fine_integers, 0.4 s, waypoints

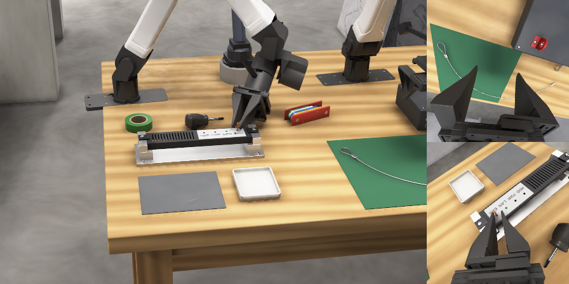R 340 -92 57, 65 -47 -59, -58 -82 2, 14. L 399 294 120, -3 -2 -100, -1 100 -2, 75. Camera 1625 -446 788, -84 20 -50, 22 98 1
33957,-9213,5744,24537,-7668,12368,1377,39921,29418,11965,180,-31137,276,7500

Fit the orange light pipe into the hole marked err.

34149,-9080,7430,25210,-8549,10656,1386,39913,29414,11960,176,-31134,278,7500
